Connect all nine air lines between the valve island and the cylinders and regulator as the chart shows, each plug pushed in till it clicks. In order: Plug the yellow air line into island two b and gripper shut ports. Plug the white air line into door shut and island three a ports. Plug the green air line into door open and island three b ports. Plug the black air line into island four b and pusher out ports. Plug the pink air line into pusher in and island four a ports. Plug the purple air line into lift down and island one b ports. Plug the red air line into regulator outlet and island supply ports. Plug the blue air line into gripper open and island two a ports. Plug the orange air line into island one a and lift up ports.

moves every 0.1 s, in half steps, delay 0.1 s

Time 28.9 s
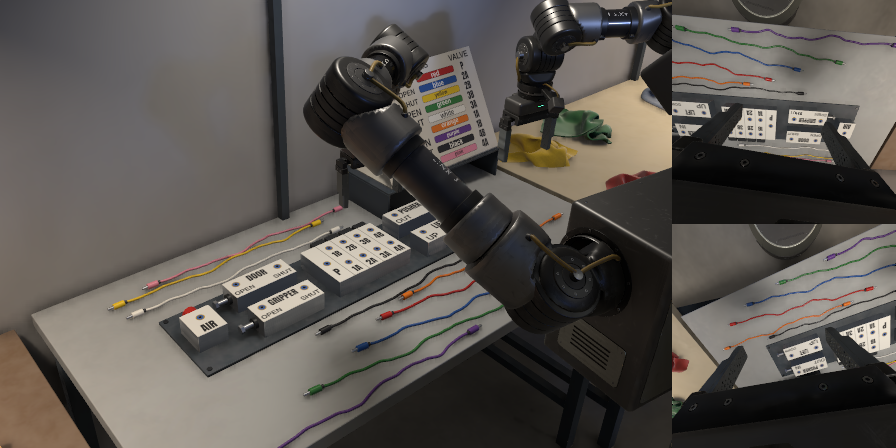C532 R601670593500600500414500449110e662597588 L517670547500600500414500450110e505597487

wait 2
L500500500500502500500
L499502502500506500500
L499504502499510502500
L498506503499514502500
L497506505499520502500
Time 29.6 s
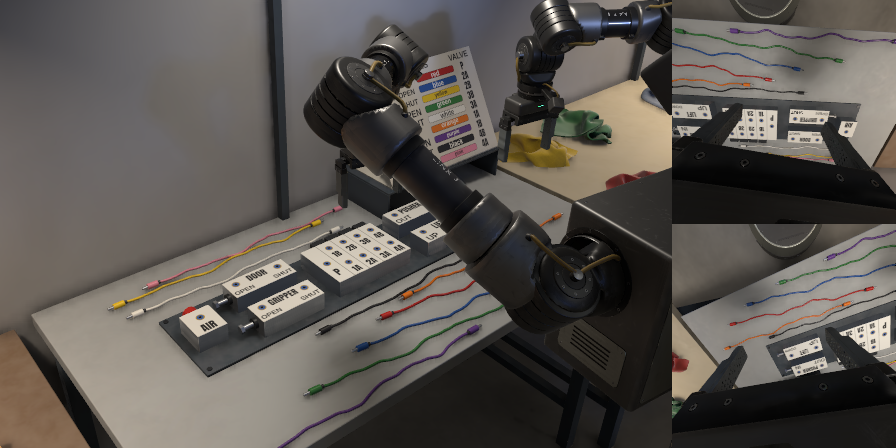C532 R601670593500600500414500449110e662597588 L517671547499600500411499454110e505597488

L497508505499524502500
L496508507499528502500
L496510507499532502500
L495512508496536502500
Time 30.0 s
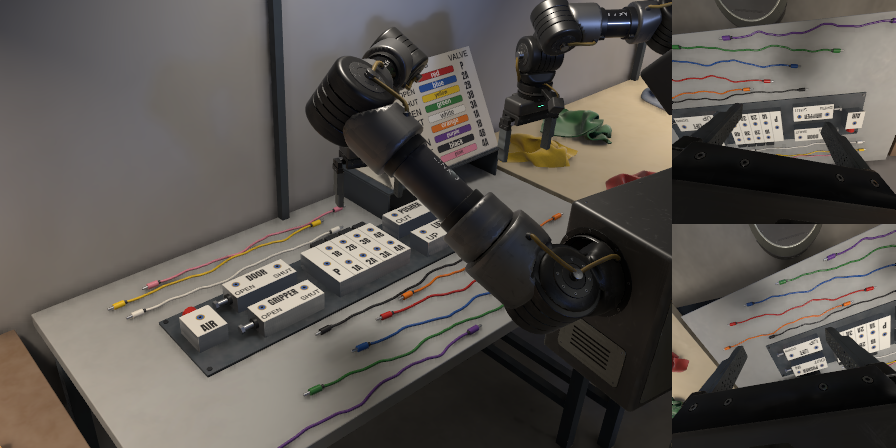C532 R601670593500600500414500449110e662597588 L516672548499600499405498470110e506598489

L493514510496540502500
L493514510496544502500
L493516510496548502500e504510517
L491518511496552502500e504512519
